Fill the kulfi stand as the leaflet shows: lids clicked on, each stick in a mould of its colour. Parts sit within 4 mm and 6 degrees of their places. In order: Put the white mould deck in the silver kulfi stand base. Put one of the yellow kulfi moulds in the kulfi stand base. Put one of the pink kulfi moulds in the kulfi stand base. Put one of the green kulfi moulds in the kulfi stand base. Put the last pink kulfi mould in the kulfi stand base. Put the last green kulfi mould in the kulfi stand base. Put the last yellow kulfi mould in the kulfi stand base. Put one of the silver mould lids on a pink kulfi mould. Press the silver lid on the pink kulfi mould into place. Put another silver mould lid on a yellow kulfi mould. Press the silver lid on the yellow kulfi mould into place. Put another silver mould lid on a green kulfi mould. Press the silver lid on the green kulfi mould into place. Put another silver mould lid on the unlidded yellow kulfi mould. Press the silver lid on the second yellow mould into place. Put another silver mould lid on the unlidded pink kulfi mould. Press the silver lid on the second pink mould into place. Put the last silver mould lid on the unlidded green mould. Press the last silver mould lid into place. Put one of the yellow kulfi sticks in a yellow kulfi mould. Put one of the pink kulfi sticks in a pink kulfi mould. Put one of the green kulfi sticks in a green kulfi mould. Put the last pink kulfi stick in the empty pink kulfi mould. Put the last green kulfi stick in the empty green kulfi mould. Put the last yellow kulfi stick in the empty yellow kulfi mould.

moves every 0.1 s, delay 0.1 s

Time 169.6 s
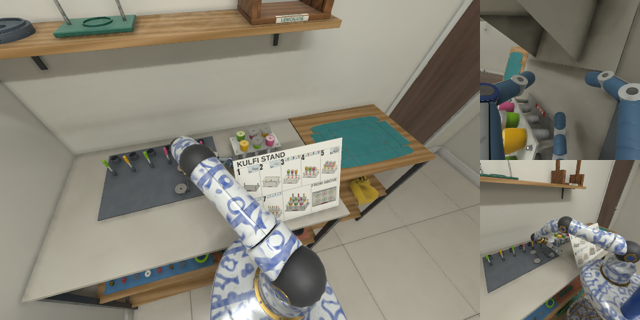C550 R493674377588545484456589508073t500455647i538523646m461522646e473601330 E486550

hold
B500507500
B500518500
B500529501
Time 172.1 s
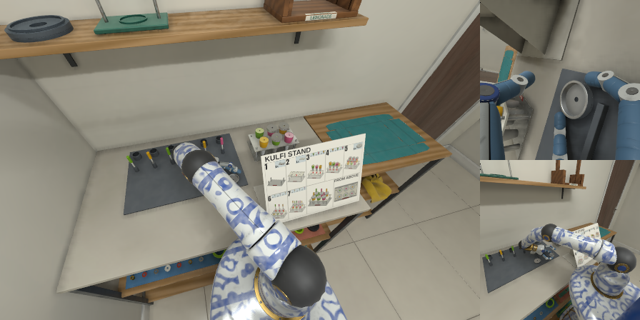C550 R493683377588545484455589508073t500455647i538523646m461522646e473608331 E486550

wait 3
Rm499502501
R500499500
Ri501501501
Ri501500500
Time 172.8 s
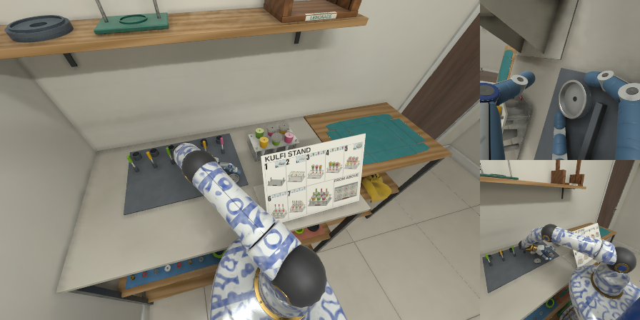C550 R493684377588545484455589508073t500455647i539522646m461522647e473608331 E486550

hold
Ri497498500m498501500
Ri499499501
Ri499499501m504498500
Ri499499501m502500501
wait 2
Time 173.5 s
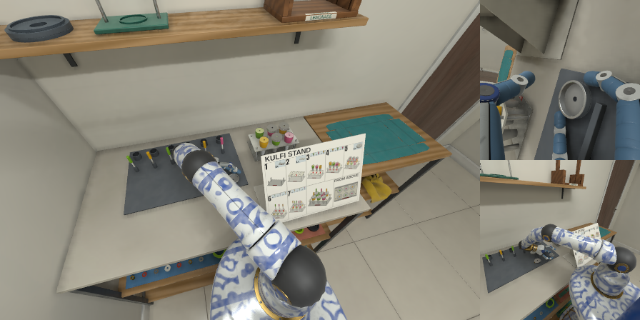C550 R493684377588545484455589508071t500455647i537521648m462522648e473608331 E486550

Ri498500501
Ri498500501m501500500
hold
Ri499499501
Ri499499501
hold
Ri499499501
Ri499499501
Ri498499500
Ri497499500
Ri497498500
hold
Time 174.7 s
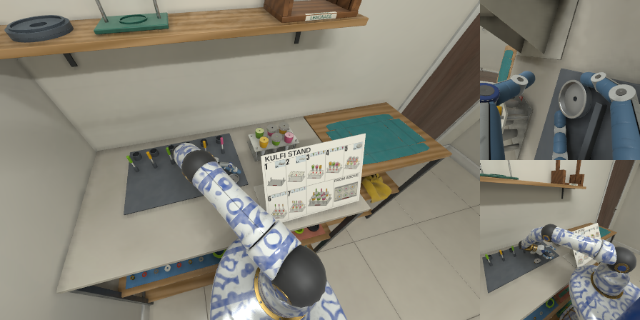C550 R493684377588545484455589508068t500455647i534519650m463522648e473608331 E486550

Ri498498500
Ri497499500
Ri497499500
Ri497499500
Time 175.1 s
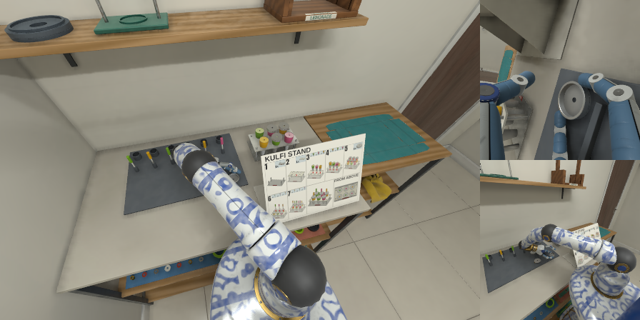C550 R493684377588545484455589508066t500455647i531518650m463522648e473608331 E486550

Ri497498500
Rm501499500
Ri497498499
R500498500
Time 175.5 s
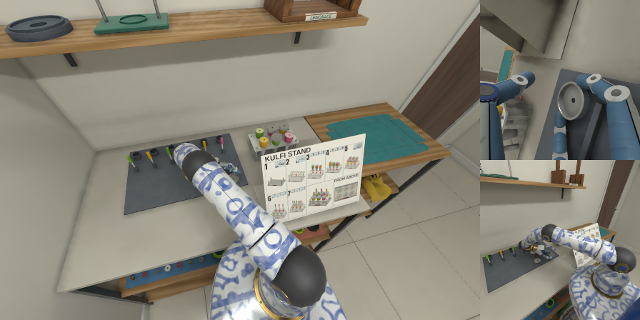C550 R493684377588545484455589508065t500455647i529516650m463522648e473608331 E486550

R500495500m502500500
R500493499i499501500
R500493500501501501500
R500491504502504506500
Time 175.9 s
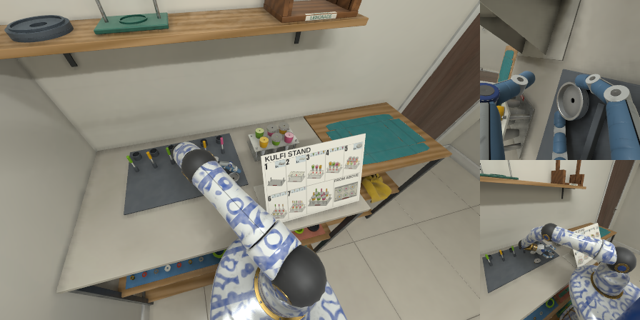C550 R493682377588545484455589508064t500455647i528515650m462521648e473606331 E486550

R501490508503508511500
R501491510504510513500
R501493511505510514500
R500494510505509513500
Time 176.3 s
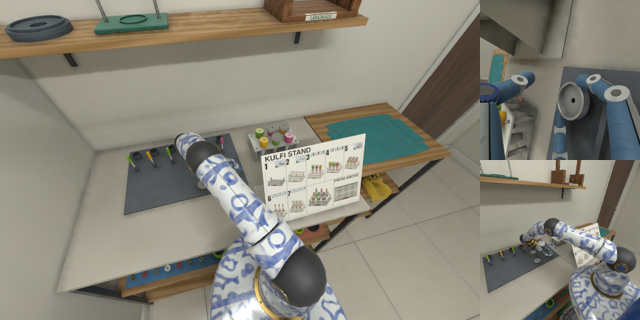C550 R493679380579557478445582516065t500455647i529516650m463522648e478600333 E486550

R501495509505510513500
R500496509505510514500
R500496509506509514500
R500497509506509513500
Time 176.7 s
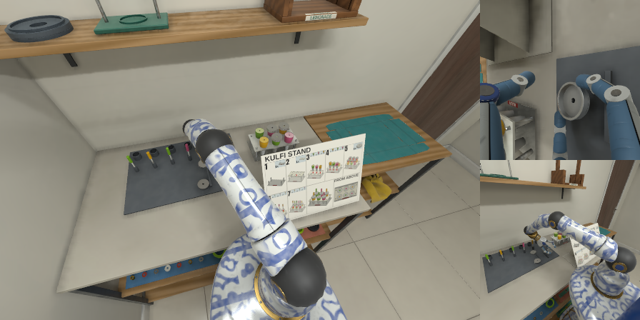C550 R493677384562573473434568531065t500455647i529516650m463522648e485593336 E486550

R500498509506510512500
R500498509507510512500
R500498508508510513500
R500499508508510512500
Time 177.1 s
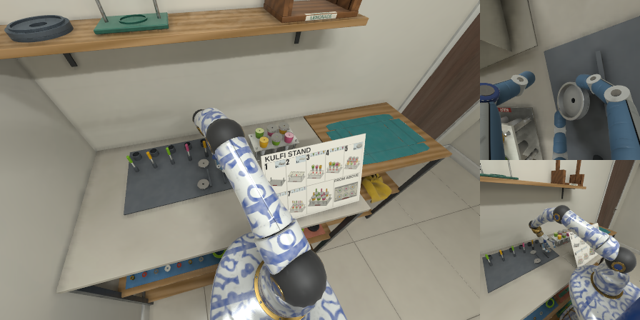C550 R492676388544586473428551547065t500455647i529516650m463522648e492586337 E486550

R499501508508509512500
R499501508508509512500
R499501508509510511500
R499502508509510511500
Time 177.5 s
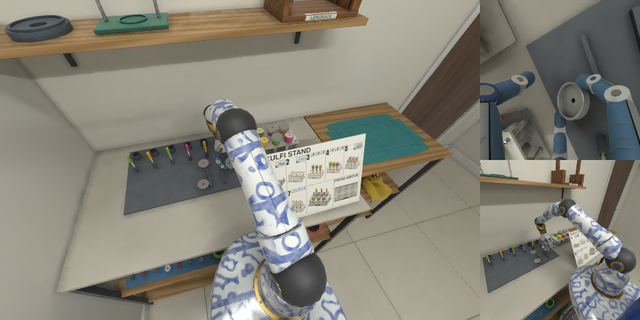C550 R491677391524595479428532562065t500455647i529516650m463522648e499578337 E486550

R499503508509509511500
R499503508510509511500
R498504508510510510500
R498504508510510510500
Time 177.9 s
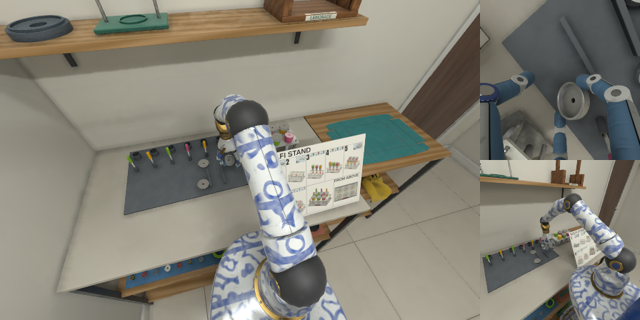C550 R490678395506599491435511575065t500455647i529516650m463522648e505572335 E486550

R497504508511509510500
R497505507511509510500
R497504507510509508500
R499502505507506505500
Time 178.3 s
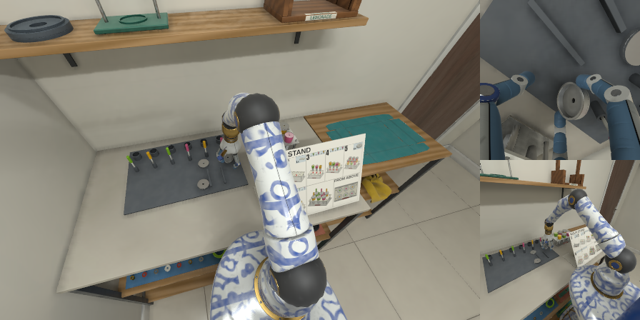C550 R488681399491599507446490584065t500455647i529516650m463522648e510567334 E486550

hold
hold
hold
R501503499
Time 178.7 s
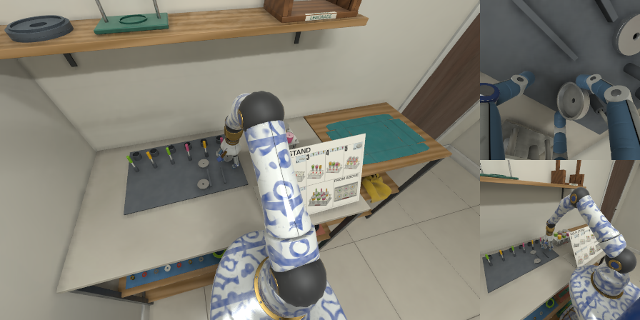C550 R488681401487598513451482586065t500455647i529516650m463522648e511566333 E486550

R502506498
R502506497
R502505497
R503503497
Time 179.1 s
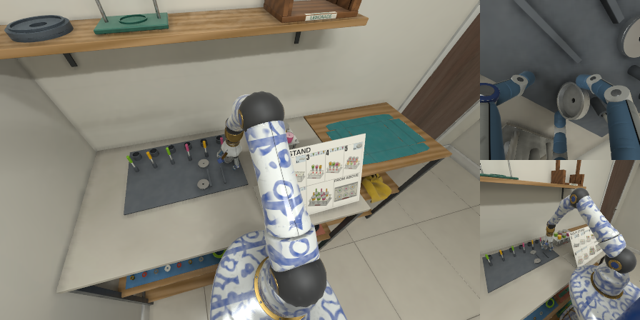C550 R488683400487598513451482585065t500455647i529516650m463522648e511567334 E486550

R503503496499500500500
R503502495
R503501495
R503500496
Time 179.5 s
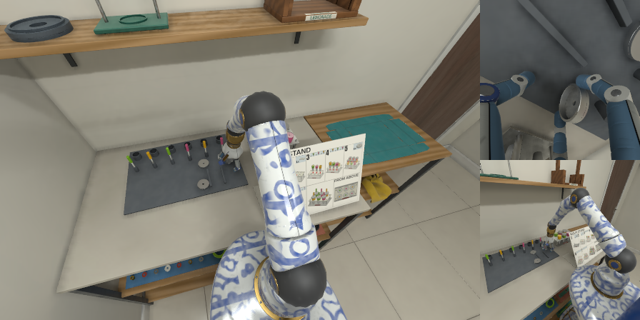C550 R489684398487598512451483586065t500455647i528516650m463522648e512566334 E486550

R504500495
R504501495499500499500
R503501495
R503501496498500499500
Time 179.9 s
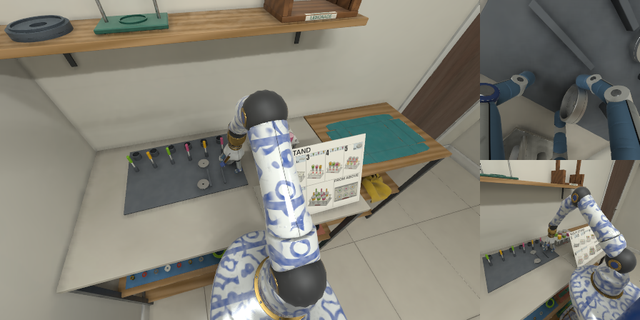C550 R491685396488599512451483586064t500455647i528516650m463522648e513565333 E486550

R503501496498500499500
R503501496497500498500
R503501496496500497500
R502502496495500497500
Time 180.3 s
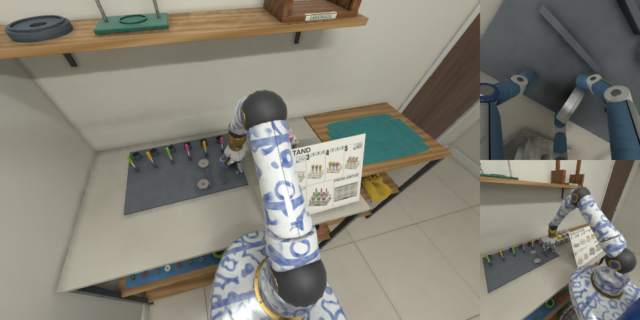C550 R492685394490599509451487586064t500455647i528516650m463522648e512565333 E486550

R502503497495500496500
R502502497495500496500
R501501498495500496500i498499500
R502501498496500497500
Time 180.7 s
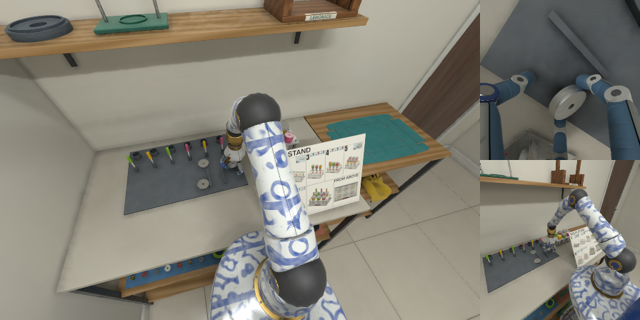C550 R493686393495600502450496587064t500455647i528517650m463522648e510568334 E486550

R501501499497500498500m502499500
R500500499
hold
hold
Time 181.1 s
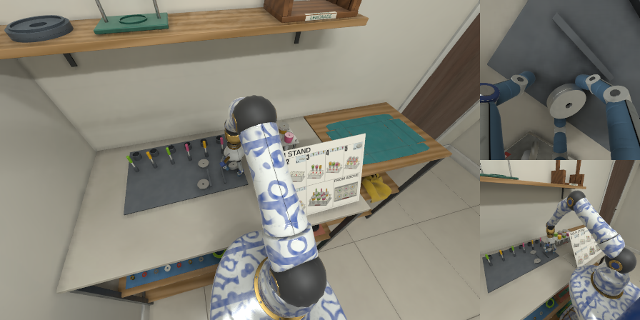C550 R494687392498600497450502587063t500455647i528516650m464521648e508569335 E486550

R500500500i498500499
Rm501500500
Ri499500500
Ri501500500m499500500
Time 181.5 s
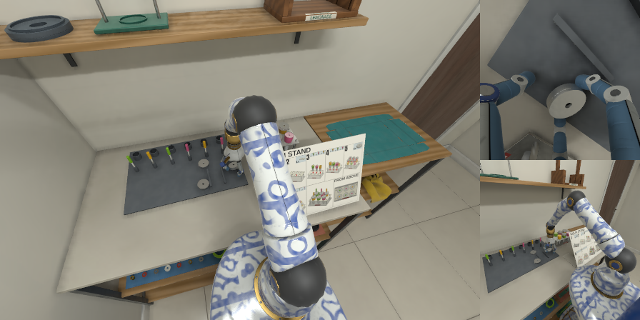C550 R494687392498600497450502587063t500455647i528516650m464521648e508569335 E486550

R500498500t500498500i502501500m499501500
R500496500t500497500i502501500m498501500
R500492500t500496500i503502500m497502500
R500487500t500494500i505503498m496503499
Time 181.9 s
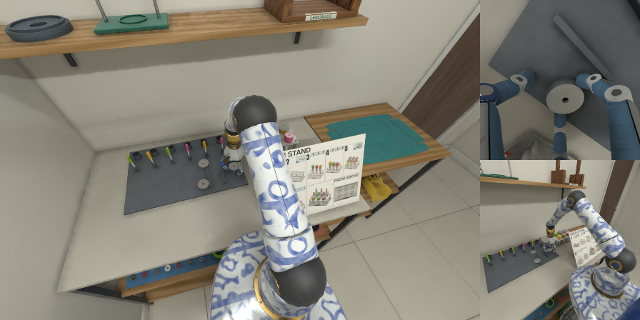C550 R494686392498600497450502587066t500454647i529516650m463522648e508569335 E486550

R500480500t500497500i507504498m498501499
R500476500t500500499i509506498m500500499
R500484500t500503500i507504498
Rt500504500
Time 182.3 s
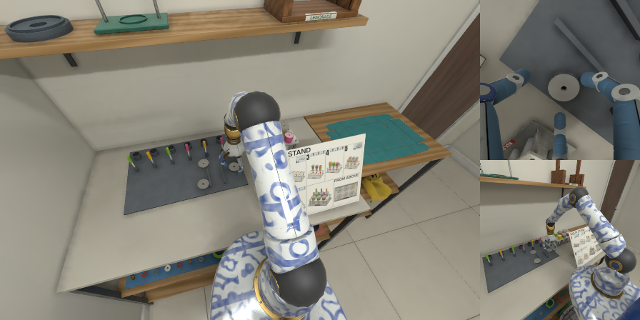C550 R494678392498600497450501587076t500450647i536520648m460523647e509565332 E486550

R500499500t500504500i501501499
Rt500503500
R501500500500498500500
R500501502501492500500
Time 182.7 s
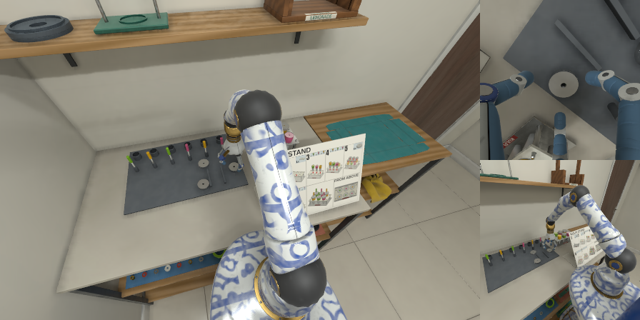C550 R494676392498600497450502587075t500454646i539523647m461523647e509564331 E486550

R500500504502486499500
R500500505502483499500
R500501506501483499500
R500500505501490500500
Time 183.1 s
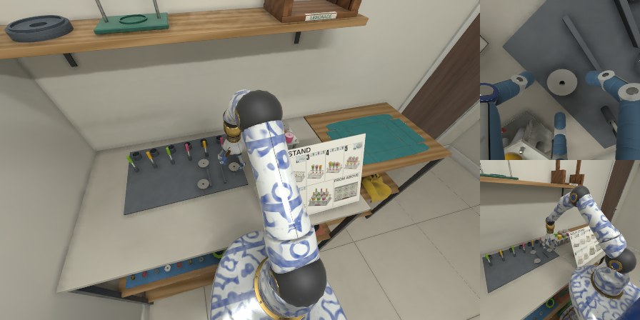C550 R494677394500600499436500577075t500455646i539523647m461523647e510565332 E486550

R500499502501496500500
hold
R500500500
R500502500t500503500i498499500m503498500
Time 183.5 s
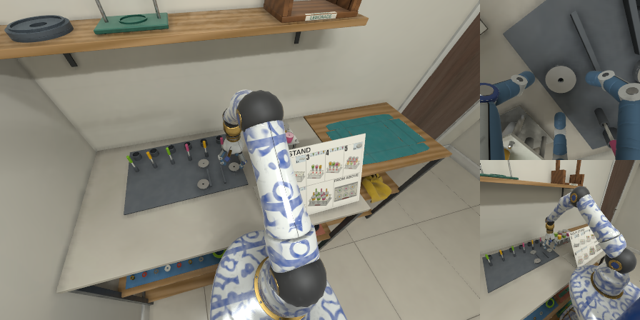C550 R494677395500600500429500570075t500455647i539523647m461523647e510565332 E486550

R499511500500501500500t500505500i496497500m505497500
R498520501t500505500
R498522501t500505500i496497500m505497500
R499518500t500505500i495498500m505497500
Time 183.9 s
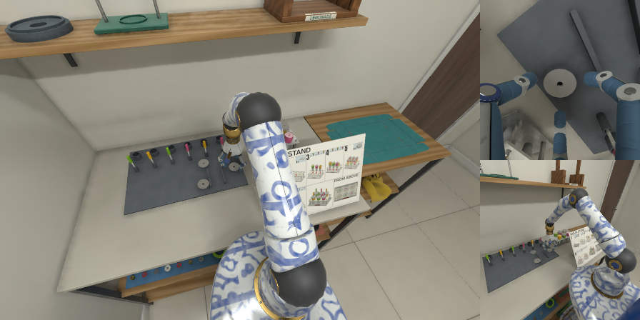C550 R493681395500600500429500571067t500459647i537521647m464521647e510568334 E486550

R500511500t500505500i495498500m505497499
R500506500t500505500i495498500m505497499
Rt500505500i495497500m505497500
Rt500505500i496497500
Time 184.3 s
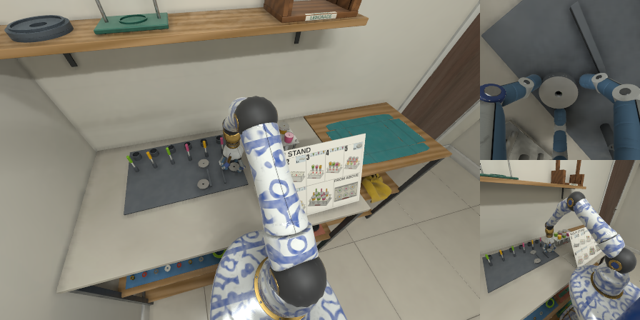C550 R493687395500600500429500571055t500465647i532518647m470518647e509571336 E486550

Rt500505500i496497500m504498500
Rt500501499i498499499m502499499
Rt500504499i494496498m507496498
Rt500508497i489494496m511493496
